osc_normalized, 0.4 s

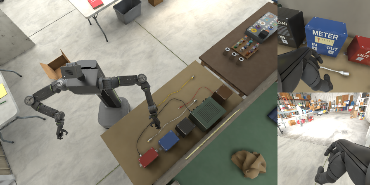R 503 -200 219, 51 50 -70, 70 -71 0, 20, tips 13 17 90, 14 62 92, 5 37 62, -8 33 56, -18 33 50. L 403 601 111, 55 -43 -72, -35 -90 27, 20, tips 13 -17 90, 14 -62 91, 5 -37 62, -8 -34 55, -18 -33 50. Base. Camera 740 626 1674, -41 -10 -91, -2 99 -10

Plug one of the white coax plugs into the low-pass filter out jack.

[-0.002, 0.003, 0.002, 0.000, 0.000, 0.000, 0.51, 0.000, 0.000, 0.000, 0.000, 0.000, 0.000, 0.000, 0.000, 0.000, 0.000, 0.000, 0.000, 0.000, 0.000, 0.000, 0.028, 0.023, -0.057, 0.047, -0.017, -0.111, 0.49, 0.000, 0.000, 0.000, 0.000, 0.000, 0.000, 0.000, 0.000, 0.000, 0.000, 0.000, 0.000, 0.000, 0.000, 0.000, 0.000, 0.000, 0.000]
